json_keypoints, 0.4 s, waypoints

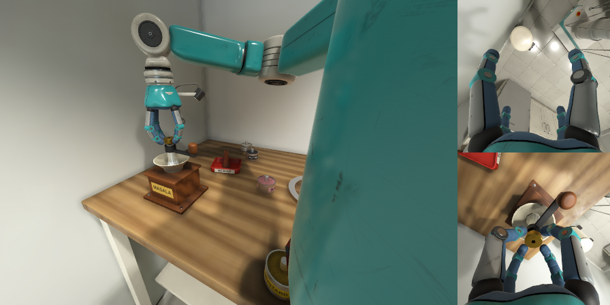R 456 -329 1039, 0 0 -100, 1 100 0, 34, tips 0 -23 123, 23 0 123, 0 24 123, -23 0 123. L 324 483 1190, 0 0 -100, 0 -100 0, 126, tips 0 73 123, 73 0 123, 0 -73 123, -73 0 123. Base. Head -59 22. Camera 124 -80 1156, 47 -79 -38, -86 -51 0
{"right": {"points": [456.1, -328.9, 1159.3, 456.3, -356.0, 1039.4, 456.6, -302.3, 1039.2], "thumb": [0.0, -23.3, 123.1], "index": [23.3, 0.0, 122.9], "middle": [0.0, 23.7, 123.0], "ring": [-23.1, 0.0, 123.3]}, "left": {"points": [323.8, 483.0, 1310.2, 323.7, 409.9, 1190.2, 323.7, 556.0, 1190.2], "thumb": [0.0, 72.7, 123.1], "index": [72.8, 0.0, 123.1], "middle": [0.0, -72.8, 123.1], "ring": [-72.8, 0.0, 123.1]}, "base": [0.0, 0.0, 0.000], "head": [-1.031, 0.392]}

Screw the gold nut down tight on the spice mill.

{"right": {"points": [455.8, -328.8, 1161.3, 477.4, -346.0, 1041.5, 435.6, -312.3, 1041.1], "index": [23.2, 0.0, 122.9], "middle": [0.0, 24.2, 122.9], "ring": [-23.0, 0.0, 123.2]}, "left": {"points": [324.0, 482.7, 1309.9, 323.9, 409.6, 1189.9, 324.0, 555.7, 1189.9]}, "base": [0.1, 0.0, 0.001], "head": [-1.029, 0.393]}
